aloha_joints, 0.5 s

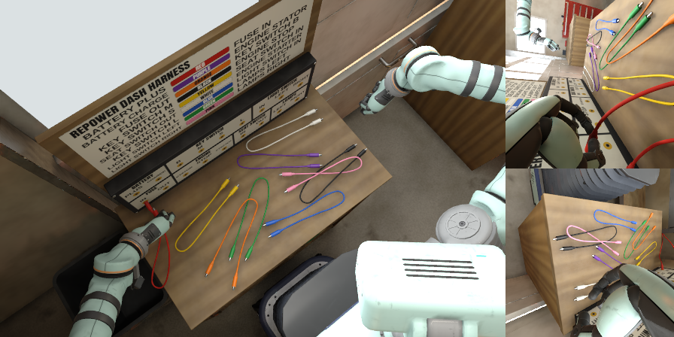R joints 60 104 -49 119 125 -69 -68, 458 -368 167, 56 -31 -77, -22 84 -50, 11, tips 14 23 90, 15 56 91, 5 37 62. L joints 110 81 -126 106 6 24 26, 535 235 98, 56 -15 -82, 8 99 -13, 1, tips 14 -29 90, 17 -47 92, 6 -37 52. Torso joints 209. Base. Camera 242 160 1075, 25 -18 -95, -60 -80 0
[1.914, 1.415, -2.196, 1.846, 0.108, 0.417, 0.449, 0.01, 0.014, -0.029, 0.090, 0.017, -0.047, 0.092, 0.006, -0.037, 0.052, 1.043, 1.815, -0.848, 2.080, 2.175, -1.205, -1.186, 0.13, 0.014, 0.023, 0.090, 0.015, 0.056, 0.091, 0.005, 0.037, 0.062, 0.209, 0.000, 0.000, 0.000]

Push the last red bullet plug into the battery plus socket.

[1.971, 1.359, -2.246, 1.690, 0.169, 0.570, 0.475, 0.00, 0.016, -0.038, 0.087, 0.017, -0.039, 0.087, 0.006, -0.037, 0.052, 1.048, 1.821, -0.845, 2.083, 2.181, -1.209, -1.184, 0.13, 0.014, 0.023, 0.090, 0.015, 0.056, 0.091, 0.005, 0.037, 0.063, 0.207, 0.000, 0.000, 0.000]
